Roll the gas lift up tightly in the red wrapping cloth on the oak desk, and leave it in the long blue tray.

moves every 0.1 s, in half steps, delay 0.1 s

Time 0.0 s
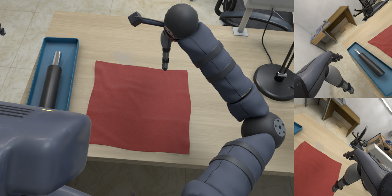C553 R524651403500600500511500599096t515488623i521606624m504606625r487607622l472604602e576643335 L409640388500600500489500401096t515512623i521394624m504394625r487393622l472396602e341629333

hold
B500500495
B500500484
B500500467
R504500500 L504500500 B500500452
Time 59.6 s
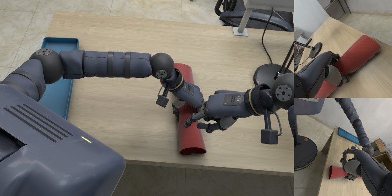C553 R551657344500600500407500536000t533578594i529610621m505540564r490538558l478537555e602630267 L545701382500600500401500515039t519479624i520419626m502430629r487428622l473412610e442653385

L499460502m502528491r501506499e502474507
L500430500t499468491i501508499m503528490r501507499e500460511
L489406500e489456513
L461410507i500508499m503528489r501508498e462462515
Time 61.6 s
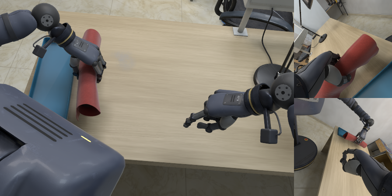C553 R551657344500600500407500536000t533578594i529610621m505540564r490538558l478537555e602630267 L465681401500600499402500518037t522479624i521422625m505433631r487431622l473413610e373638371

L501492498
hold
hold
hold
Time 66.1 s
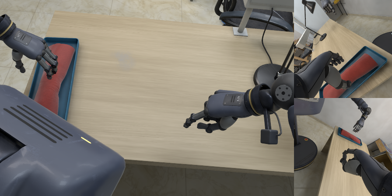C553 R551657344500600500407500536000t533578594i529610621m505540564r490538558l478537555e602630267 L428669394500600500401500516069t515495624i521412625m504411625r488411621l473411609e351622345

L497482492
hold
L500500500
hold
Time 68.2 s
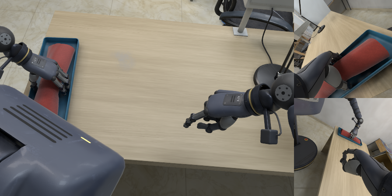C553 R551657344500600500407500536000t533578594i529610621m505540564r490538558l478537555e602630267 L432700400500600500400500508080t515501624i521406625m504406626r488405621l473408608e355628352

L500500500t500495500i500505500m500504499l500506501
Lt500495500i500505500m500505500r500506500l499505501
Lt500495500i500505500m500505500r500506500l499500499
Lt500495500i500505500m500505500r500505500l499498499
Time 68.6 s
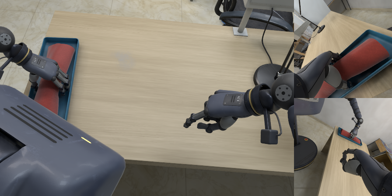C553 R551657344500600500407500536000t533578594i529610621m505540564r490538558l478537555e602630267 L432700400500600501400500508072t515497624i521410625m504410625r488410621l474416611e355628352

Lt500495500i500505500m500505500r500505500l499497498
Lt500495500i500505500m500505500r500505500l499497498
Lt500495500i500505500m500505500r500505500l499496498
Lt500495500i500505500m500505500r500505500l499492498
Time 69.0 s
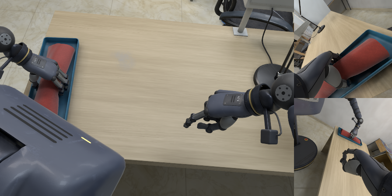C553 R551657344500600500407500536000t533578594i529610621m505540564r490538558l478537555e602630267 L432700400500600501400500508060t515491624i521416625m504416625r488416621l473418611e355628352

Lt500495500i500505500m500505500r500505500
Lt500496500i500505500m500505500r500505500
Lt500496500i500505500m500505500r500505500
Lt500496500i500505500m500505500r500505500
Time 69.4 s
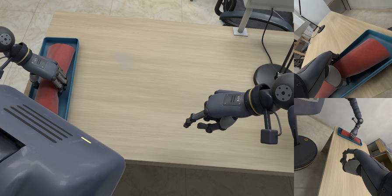C553 R551657344500600500407500536000t533578594i529610621m505540564r490538558l478537555e602630267 L432700400500600501400500508049t515486624i521422625m504422625r488422621l472410609e355628352

Lt500496500i500505500m500505500r500505500
Li500505500m500505500r500505500
Lt500499500i500506500m500505500r500505500
Lt500499500i500506500m500505500r500505500
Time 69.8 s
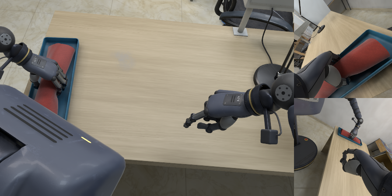C553 R551657344500600500407500536000t533578594i529610621m505540564r490538558l478537555e602630267 L432700400500600501400500508045t515486625i521426626m504427625r488427622l472410609e355628353

Lt500499500i500507500m500506500r500506500
Lt500499500i500508500m500506500r500506500
Li500508499m500507499r500506499
Lt500498500i500504499m500507499r500507499
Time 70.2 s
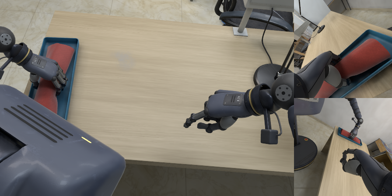C553 R551657344500600500407500536000t533578594i529610621m505540564r490538558l478537555e602630267 L432700400500600500400500508044t515490625i521429626m504431626r487431622l472410609e355628353

Lt500498500m500507499r500507499
Lt500499500m500507499
Lm501507499r500506499
Lt499498500m501508499r500507499
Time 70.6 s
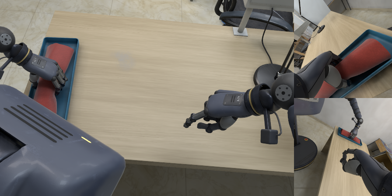C553 R551657344500600500407500536000t533578594i529610621m505540564r490538558l478537555e602630267 L432700400500600500400500508045t516494625i521432626m503435627r487435622l472410609e355628353

Lt499498500m501508499
Lt499487499i500506498m500505497
Lt500474498i500512497m500508496l501500500
Lt501464494i500516495m500510494r501506498l501501500
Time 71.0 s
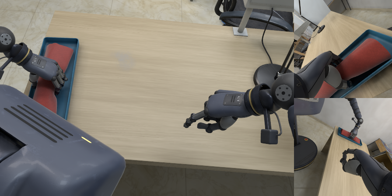C553 R551657344500600500407500536000t533578594i529610621m505540564r490538558l478537555e602630267 L432700400500600500400500508045t516496624i521434625m504438627r487438622l472410609e355628353

Lm501511495
Lt501465494i499517495m501513495
Ll500501500
Lt501466494i499518495l500502500
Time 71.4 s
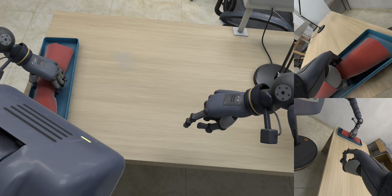C553 R551657344500600500407500536000t533578594i529610621m505540564r490538558l478537555e602630267 L432701400500600500400500508041t517492624i521434625m504437627r487437623l472411609e355628353

Lm500514494
Lt500466494i500519494l500501500
Ll500501500
Lt500466494m501514495
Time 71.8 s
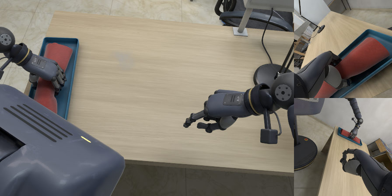C553 R551657344500600500407500536000t533578594i529610621m505540564r490538558l478537555e602630267 L432701400501600500400500508040t517491624i521434626m503438627r487438623l472414609e355628353

L501492498i499519494l501501500
L501490498m502514495l501501500
Lt500465493m502514494
Li498520493l500501500
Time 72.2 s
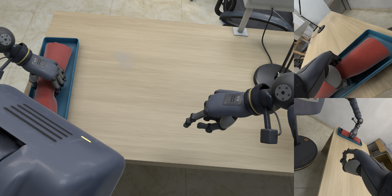C553 R551657344500600500407500536000t533578594i529610621m505540564r490538558l478537555e602630267 L432700400500600500400500508039t517490624i522434626m503439627r487437623l472415609e355628352

Lm501514494l500501500
hold
Li500521493m500515494l500501500
hold
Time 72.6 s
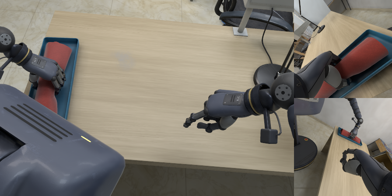C553 R551657344500600500407500536000t533578594i529610621m505540564r490538558l478537555e602630267 L432700400500600500400500508037t518489624i520434626m505439627r487437623l472416609e355628352

L501484498l500501500
L501468498
L503448499t500466493l500501500
L503428497499500502500
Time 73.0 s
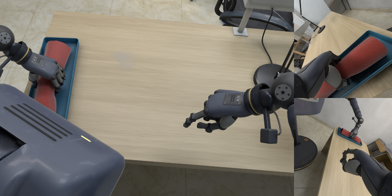C553 R551657344500600500407500536000t533578594i529610621m505540564r490538558l478537555e602630267 L432698400501600500400500508037t518489624i521435626m503440627r487437623l472417609e355628352

L520412497
L553420495499502502500l500501500
L589444491500504500500
L613474490500506500500e553540569
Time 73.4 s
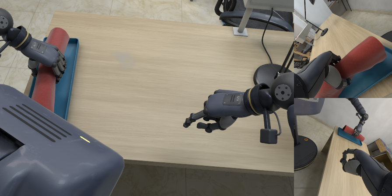C553 R551657344500600500407500536000t533578594i529610621m505540564r490538558l478537555e602630267 L438683400500600500400500509037t518489624i521435626m503440627r487437623l472418609e355628353

L626490490500508500500l500501500e569540578
L628496489500508500500e581538578
L626496488500506500500e592536574
L626494488502506501500l501501500e598530568
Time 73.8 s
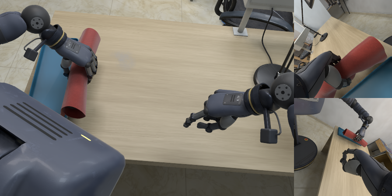C553 R551657344500600500407500536000t533578594i529610621m505540564r490538558l478537555e602630267 L464680398500600499401500514037t518489624i521435626m503440627r487437623l472419609e370637369

L626492488502508501500e607528560
L626494490501508498500e613522552
L626494490501506498500l500501500e614512544
L626494488503506499500e619508535
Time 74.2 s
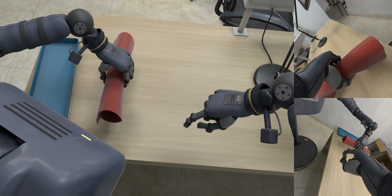C553 R551657344500600500407500536000t533578594i529610621m505540564r490538558l478537555e602630267 L492681396499600499402500519037t518489624i521435626m503440627r487437623l473420609e394643383

L626492488503506499500e621504525
L626492488500508500500l500501500e623498515
L626494488501508498500e626498506
L626496488503506499500e624498494
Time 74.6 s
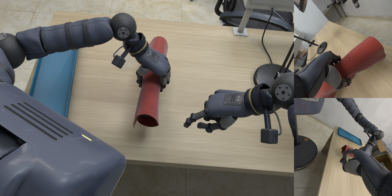C553 R551657344500600500407500536000t533578594i529610621m505540564r490538558l478537555e602630267 L520681394499600499403499524037t518489624i521435626m503440627r487437623l472421609e421645388

L624500490l500501500e622492484
L624502490501502498500e626488473
L619506490e624490462
L611506491l501501500e619486453
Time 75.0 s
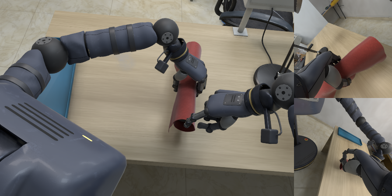C553 R551657344500600500407500536000t533578594i529610621m505540564r490538558l478537555e602630267 L548683392499600499404499527037t518489624i521435626m503440627r487437623l472422609e449644385

L590506494503500499500e602484451
L563500496e573480460
L537496499l500501500e542482473
Le519492490
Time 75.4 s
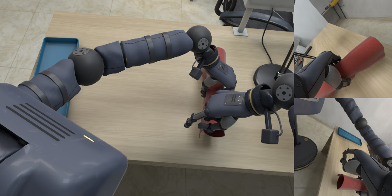C553 R552658344500600500407500536000t533578594i529610621m505540564r490538558l478537555e602630267 L568685390499600499404499528037t518489624i521435626m503440627r487437623l472422609e471641375

hold
L497492501l500501500
hold
hold
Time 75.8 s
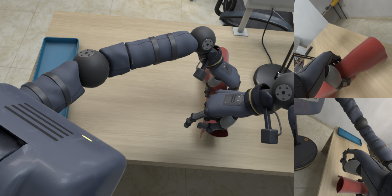C553 R551657344500600500407500536000t533578594i529610621m505540564r490538558l478537555e602630267 L570686390500600500404500528037t518489624i521435626m503440627r487437623l472423609e473640373

Ll501501500
hold
hold
Ll500501500
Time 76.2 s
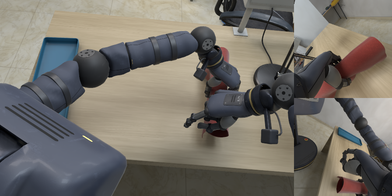C553 R551657344500600500407500536000t533578594i529610621m505540564r490538558l478537555e602630267 L570686390500600500404500528037t518489624i521435626m503440627r487437623l472424609e473640373

hold
hold
Ll500501500
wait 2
Ll501501500
L496496499
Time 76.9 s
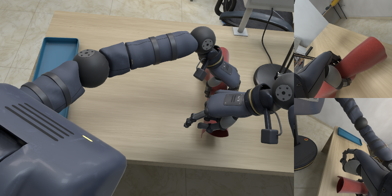C553 R551657344500600500407500536000t533578594i529610621m505540564r490538558l478537555e602630267 L570686390500600500404500528037t518489624i521435626m503440627r487437623l472425609e473640373

L492510499500496500500
L485528499500492500500l500501500
L477538500500492500500e464524516
L465540502503494499500e455524523
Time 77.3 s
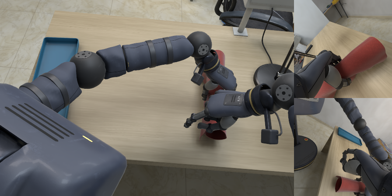C553 R551657344500600500407500536000t533578594i529610621m505540564r490538558l478537555e602630267 L568691390500600500403500524037t518489624i521435626m503440627r487437623l472426609e471643374

L454530502l500501500e447522527
L450518502500498500500e446518524
L454508502l500501500e452512520
L461504500l501501500e459508517
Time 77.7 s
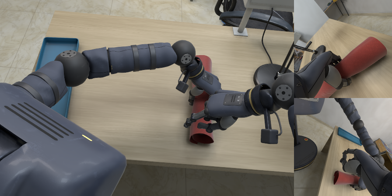C553 R551657344500600500407500536000t533578594i529610621m505540564r490538558l478537555e602630267 L558698391500600501402500521037t518489624i521435626m503440627r487437623l472427609e460649380

L466504500e467506513
L472508500t500467494i499518494m501513494r501506498e473504509
L485502501t499478498i499507498m501501498r500496500l500495501e485498505
L494496500500498500500t498498501i500486501m501482500r500484501l500487500
